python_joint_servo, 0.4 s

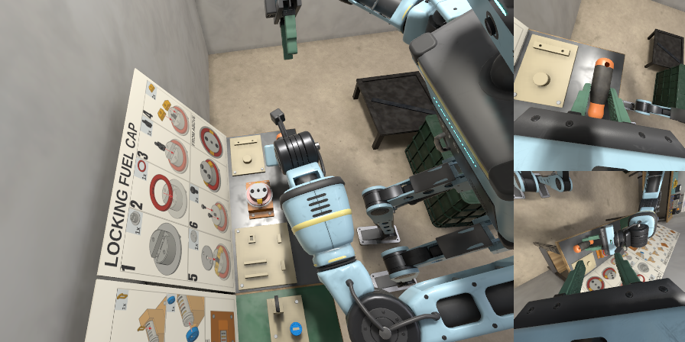R joints 114 66 -48 108 -51 87 -129, 452 -245 236, 1 72 -69, -1 69 72, 54. L joints 109 13 -76 97 -98 68 -10, 480 -116 28, -1 -58 -82, -100 0 1, 32. Torso joints 289. Base. Camera 558 311 649, 0 -53 -85, -99 11 -7
right.servo_j([1.993, 1.157, -0.846, 1.890, -0.894, 1.514, -2.257])
right.gripper.move(0.054)
left.servo_j([1.897, 0.224, -1.318, 1.690, -1.705, 1.179, -0.177])
left.gripper.move(0.032)
torso.move(0.289)
base.move(0.000, 0.000, 0.000)

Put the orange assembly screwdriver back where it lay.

right.servo_j([1.991, 1.162, -0.844, 1.890, -0.892, 1.519, -2.260])
left.servo_j([1.892, 0.226, -1.322, 1.692, -1.710, 1.175, -0.178])
left.gripper.move(0.000)
